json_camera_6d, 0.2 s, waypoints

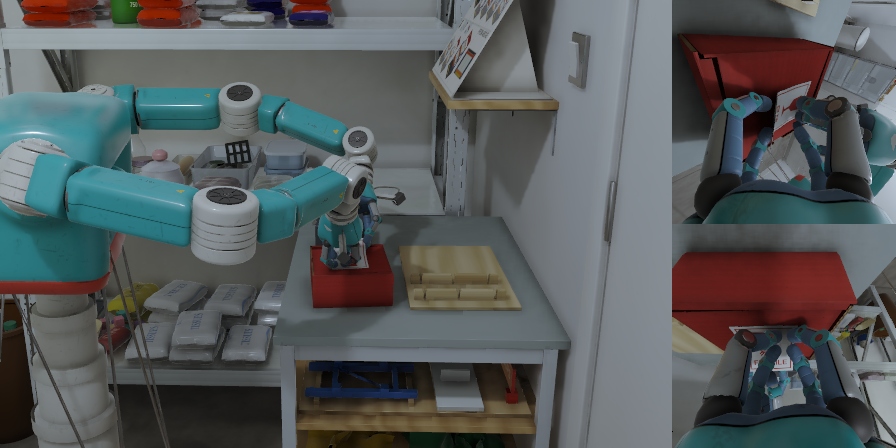R 6 66 1488, -2 67 75, -74 -51 43, 12, tips 0 -12 123, 14 0 123, 0 13 123, -14 0 123. L 38 33 1543, -6 91 -40, 82 -19 -55, 41, tips 0 27 123, 27 0 123, 0 -27 123, -26 0 123. Base. Camera 608, 0 -95 -31
{"right": {"position": [0.006, 0.066, 1.488], "rotation": [-0.670, 0.544, -0.506, -0.742, -0.511, 0.433], "gripper": 0.012, "thumb": [0.000, -0.012, 0.123], "index": [0.014, 0.000, 0.123], "middle": [0.000, 0.013, 0.123], "ring": [-0.014, 0.000, 0.123]}, "left": {"position": [0.038, 0.033, 1.543], "rotation": [0.576, 0.365, 0.732, 0.815, -0.186, -0.548], "gripper": 0.041, "thumb": [0.000, 0.027, 0.123], "index": [0.027, 0.000, 0.123], "middle": [0.000, -0.027, 0.123], "ring": [-0.026, 0.000, 0.123]}, "base": [0.000, 0.000, 0.000]}

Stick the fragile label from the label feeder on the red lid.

{"right": {"position": [0.006, 0.070, 1.491], "rotation": [-0.670, 0.542, -0.507, -0.742, -0.512, 0.434], "gripper": 0.014, "thumb": [0.000, -0.014, 0.123], "index": [0.014, 0.000, 0.123], "middle": [0.000, 0.013, 0.123], "ring": [-0.013, 0.000, 0.123]}, "left": {"position": [0.038, 0.033, 1.543], "rotation": [0.575, 0.365, 0.732, 0.815, -0.186, -0.548], "gripper": 0.041, "thumb": [0.000, 0.027, 0.123], "index": [0.027, 0.000, 0.123], "middle": [0.000, -0.027, 0.123], "ring": [-0.027, 0.000, 0.123]}, "base": [0.000, 0.000, 0.000]}
